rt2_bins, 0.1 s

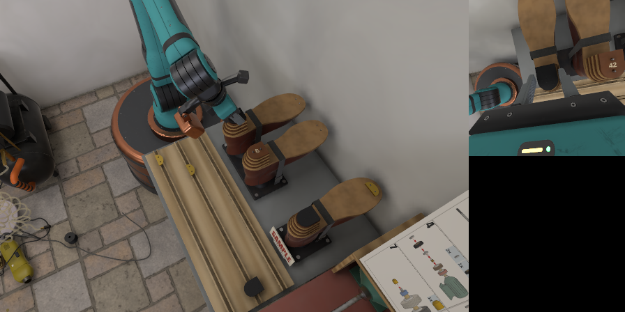R 540 -9 989, 8 45 -89, 99 -17 0, 45. Camera 982 -348 1707, -40 31 -86, 61 79 0

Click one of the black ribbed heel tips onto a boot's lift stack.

0 128 128 128 128 128 128 120
